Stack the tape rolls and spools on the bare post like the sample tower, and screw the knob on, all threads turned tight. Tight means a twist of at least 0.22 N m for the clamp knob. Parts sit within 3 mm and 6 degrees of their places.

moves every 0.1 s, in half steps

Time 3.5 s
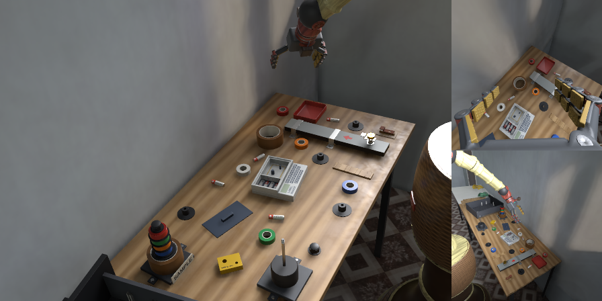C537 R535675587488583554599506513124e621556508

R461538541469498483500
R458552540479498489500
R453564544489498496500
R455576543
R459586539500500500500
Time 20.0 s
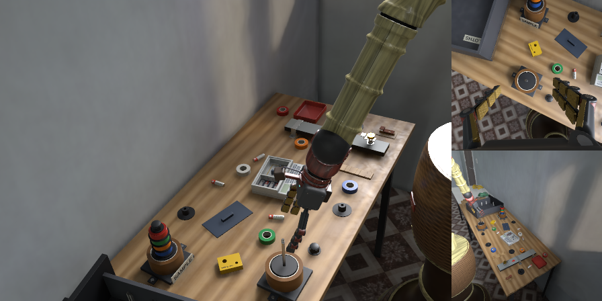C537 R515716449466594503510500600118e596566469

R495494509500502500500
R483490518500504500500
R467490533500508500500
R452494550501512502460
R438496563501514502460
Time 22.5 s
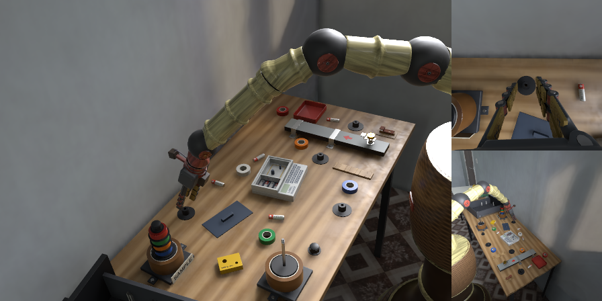C537 R439751520466592521550499586044e547623500

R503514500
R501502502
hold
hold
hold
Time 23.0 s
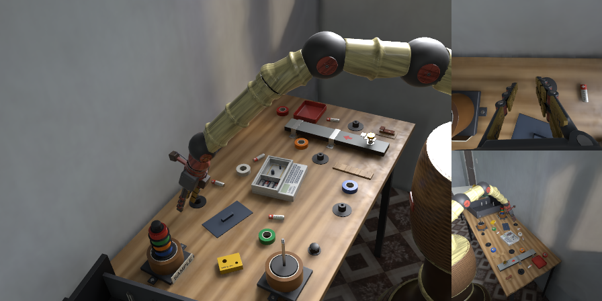C537 R439752520465591521550499587044e547625500

hold
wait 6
R510496510499502498500
R519496518
R529496534497504500500
R537496545497506500500
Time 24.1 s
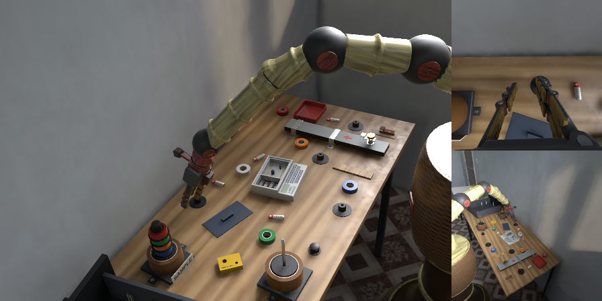C537 R443752525467592520552500585044e548622502

R536496543499506498500
R530496532499506498500
R520496520
R511496511
R505496506
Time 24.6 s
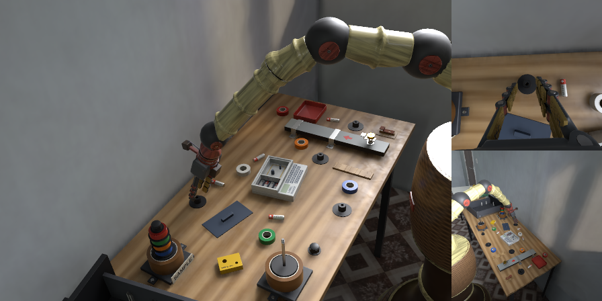C537 R448752532468592521555500584044e550619506

hold
hold
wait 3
R501504502
R500514503
R500524503
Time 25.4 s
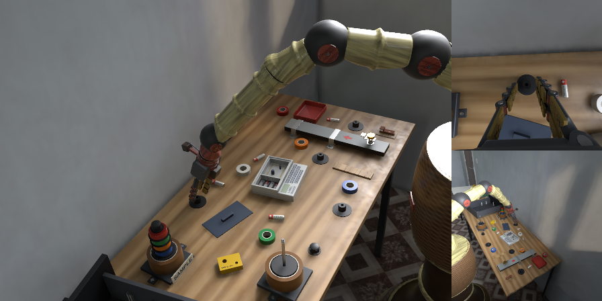C537 R448755532468592521555500584044e549621507

R498526504
R498520504
R500508503
R504500502
hold
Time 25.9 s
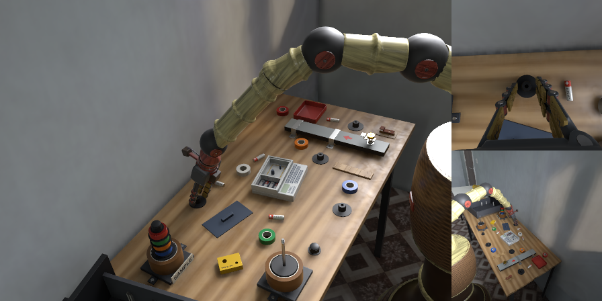C537 R447759532468592521555500584044e548625507

hold
R501498502500500500469
hold
hold
R503494500
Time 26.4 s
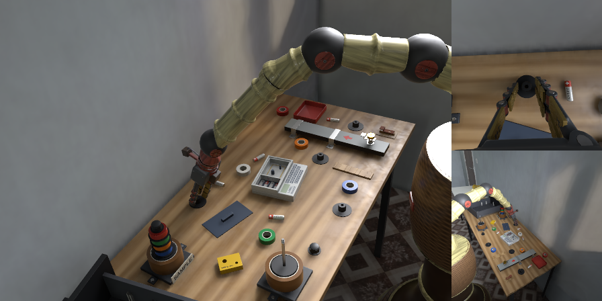C537 R447759533468592521555500584038e548625507

hold
hold
hold
hold
hold
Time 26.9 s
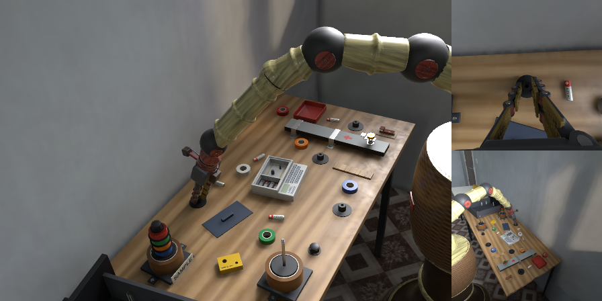C537 R447759532468592521555500584023e548625507

hold
hold
hold
R503486500
R503472500
R504446499
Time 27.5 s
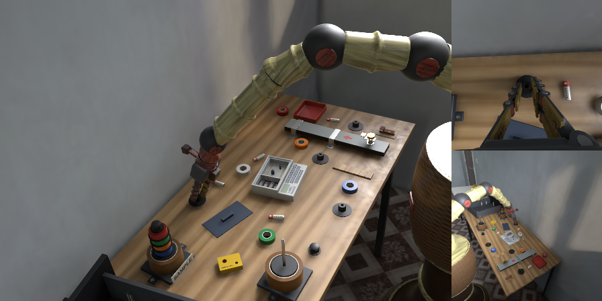C537 R447755532468592521555500584022e549623507

R509426493
R513406485
R522398476500498497500
R531398465500496497500
R539406452499494498500
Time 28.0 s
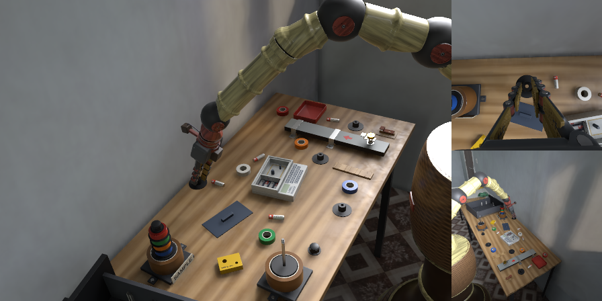C537 R452731526467592520553500585022e557603503

R547418440499492498500
R552430434499492498500
R559442426499490498500
R562452424500488497500
R566462418500488497500
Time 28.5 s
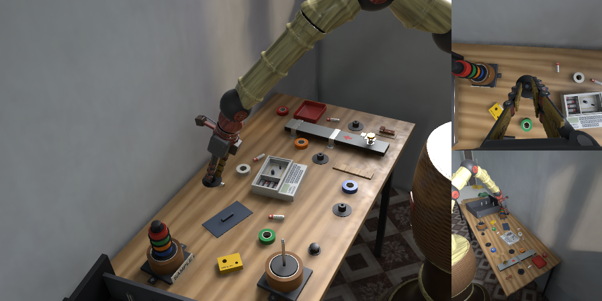C537 R467714506466592518545500589022e570584494

R569472416499488498500
R568480414499488498500
R569484413499486498500
R569490413499484498500
R569494413499484498500
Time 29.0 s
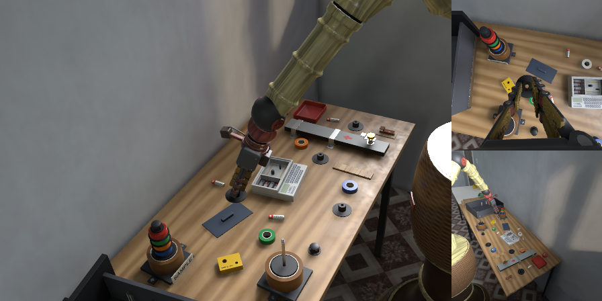C537 R485710483464592513533500594022e583572484

R571498412499484498500
R571498412497482500500
R571500412499482498500
R568502414499482498500
R564506420499482498500
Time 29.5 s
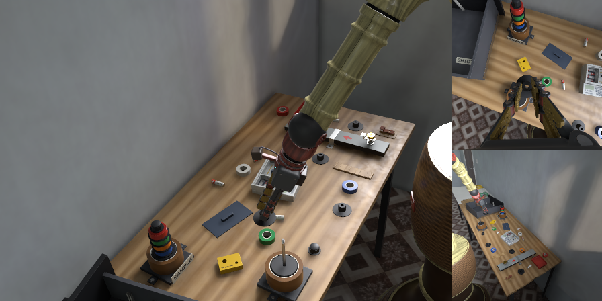C537 R503711460462592507518500598022e594567475

R557510430499484498500
R545516447499488498500
R531518465497492500500
R518516484
R508510494500498500500
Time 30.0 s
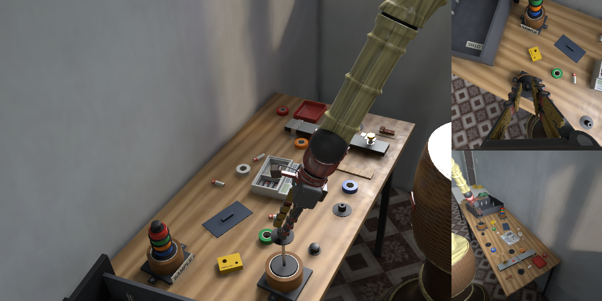C537 R512715449462593504510500599022e598567470

R504504499
hold
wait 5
R501498502
R501500502
R502502503
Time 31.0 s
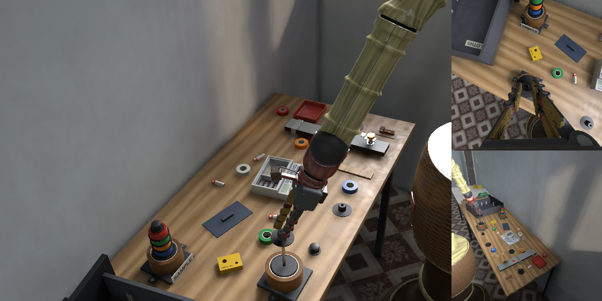C537 R512716449462593504510500600022e597568469

R504504502
R504506502
R504508502
R504506502
R501500502498500501500
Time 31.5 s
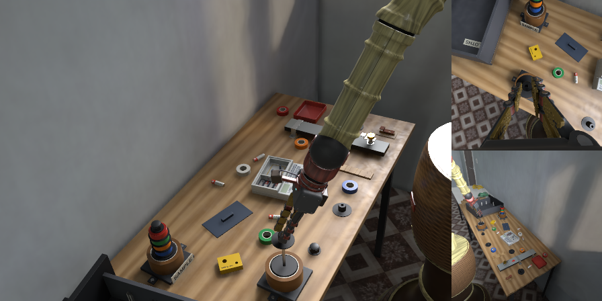C537 R512718449462593504510500600022e596569469

hold
hold
hold
R503506500
R503518500
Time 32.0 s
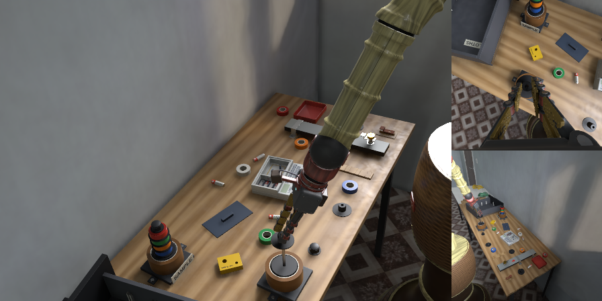C537 R512719449462592503510501599022e595570469

R504534502e471528489
R502544503e466532486
R502550503
R503550500
R503548500
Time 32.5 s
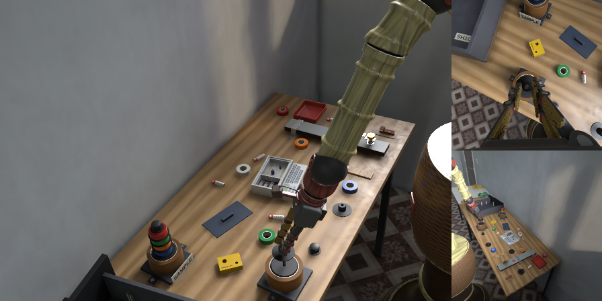C537 R512732449462593503510500599023e590578467

R504548502
R502542503
R501532502
R503520500
R503510500
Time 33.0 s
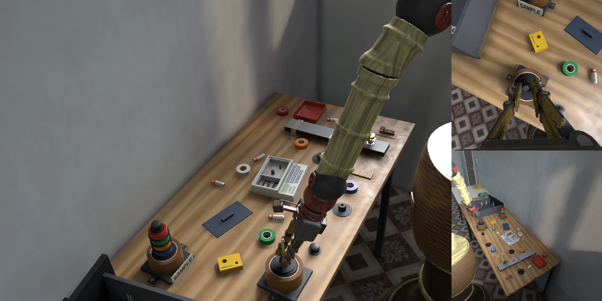C537 R512743449462592503510500599023e587588466

R504502502
hold
hold
hold
R501498502500500500515
hold
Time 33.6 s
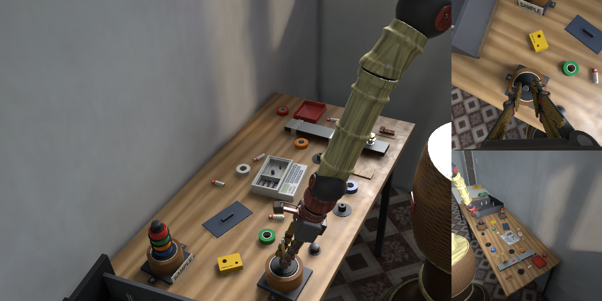C537 R512743449462592503510500600023e587589466

hold
hold
hold
R504496502
hold
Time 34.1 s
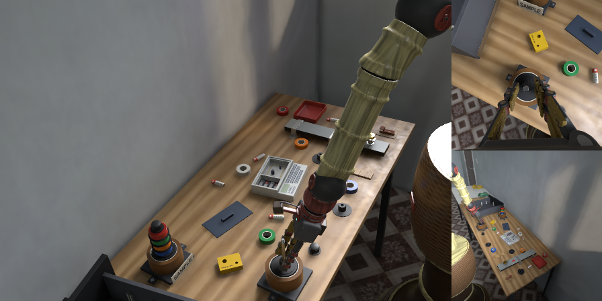C537 R511743449462592503510500599038e587588466

hold
hold
hold
R501486502
R504472502
R504450502
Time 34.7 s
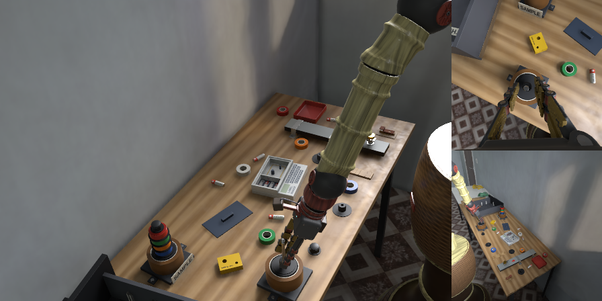C537 R512740449462592503510500600038e588586466

R504432502
R501412502
R504404505
R513412517500504500500
R528430536502506499500
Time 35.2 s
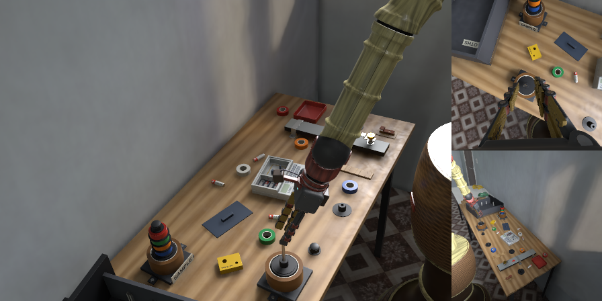C537 R513718451462592504512501599038e595569469

R547450560500510497500
R560468577498512497534
R566484585498514497500
R567492587499516496500
R569498586501518494500
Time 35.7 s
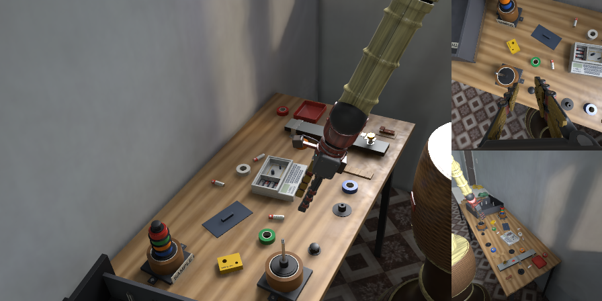C537 R529712472465593507524502597040e608559480

R566500585499520496500
R567502587500520497500
R569504588500522497500
R569506586501524494500
R568512584501524494500
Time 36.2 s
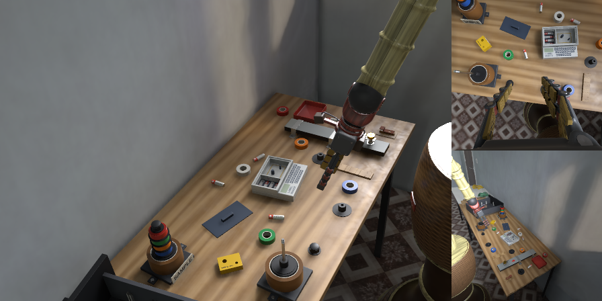C537 R547713495470595512543502590072e617556489

R565518584501526494500
R566524585501528494500
R565530584501528494500
R563538581499528496500
R558550574500526497500
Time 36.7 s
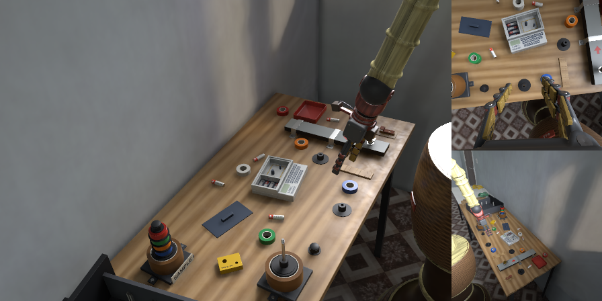C537 R564723518478596517564501577072e621560497

R554562570502526499500
R547572560503524500500
R538580549503520500500
R527584535502514499500
R517580522502508499500
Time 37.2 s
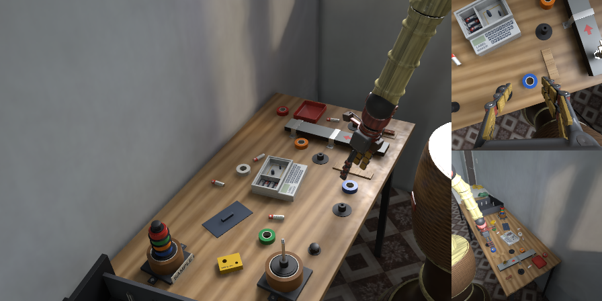C537 R573744531482596520576501565072e623579503

R509562511503504500500
R505542504
R503524500
R503514500
hold
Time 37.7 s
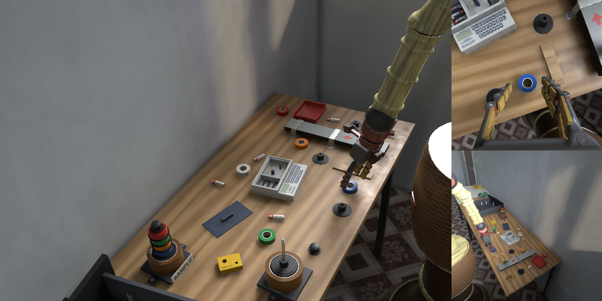C537 R574753532482596521577500564072e624590503

hold
hold
hold
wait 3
R501506502
R501516504
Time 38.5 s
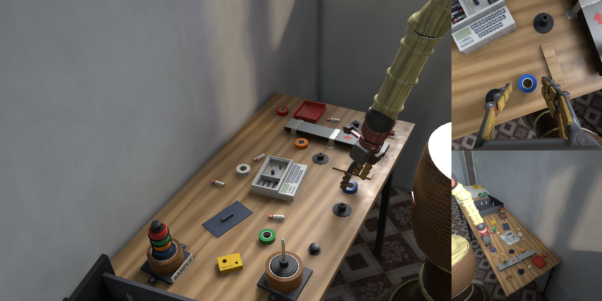C537 R574755532482596522577500564072e624591503

R501522507
R501524507
R501518504
R501510502e490512503
hold
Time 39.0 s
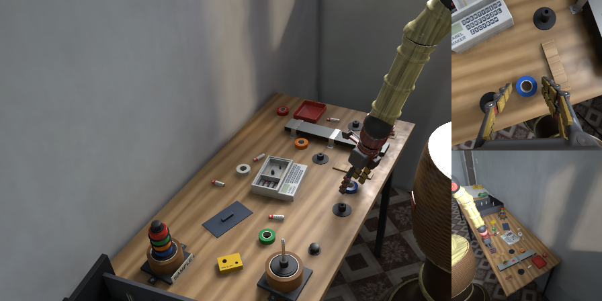C537 R574760533482596521577500564072e622596504

hold
hold
R503498500500500500470
hold
hold
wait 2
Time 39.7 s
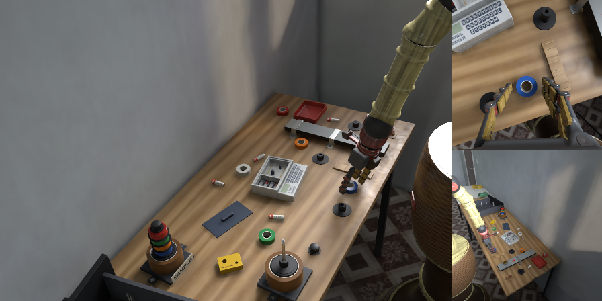C537 R574760533482596522577500564070e622597504

hold
hold
hold
hold
hold
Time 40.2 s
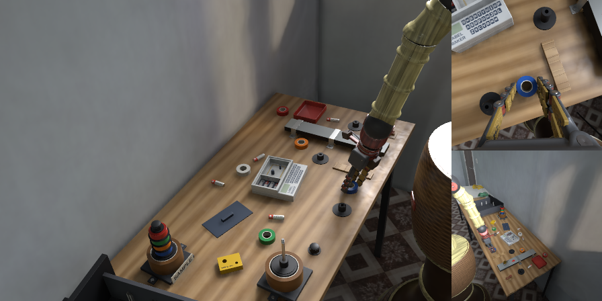C537 R574760533482596522577500564049e622597504

hold
R501498502500500500490
hold
hold
hold
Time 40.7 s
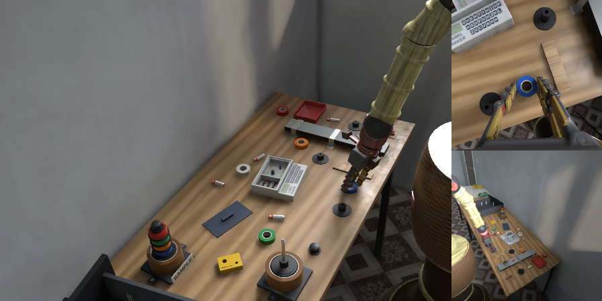C537 R574760533482596522577500564049e622597504

hold
hold
hold
R502486499
R502472499
R499448498
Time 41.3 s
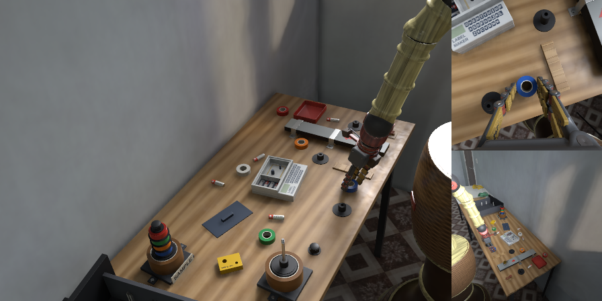C537 R574757533482596522577500564049e622594504

R497426492500498500500
R488408484500494500500
R483400475499490498500
R472400464499486498500
R463408453499480498500
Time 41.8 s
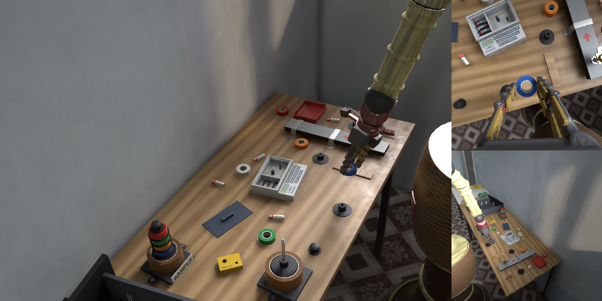C537 R570734528480596521572500569049e622571501

R456420440499476498500
R450432432498474501500
R444444425498474501500
R440452420497472500500
R438464417499472498500e468480472
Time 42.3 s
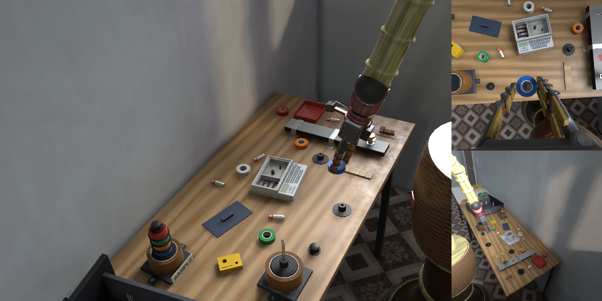C537 R556716509476596516554499584049e616555494

R434474415498472501500e481498469
R434480412498474501500
R437484412498474501500
R434492412498476501500
R431496412497478502500
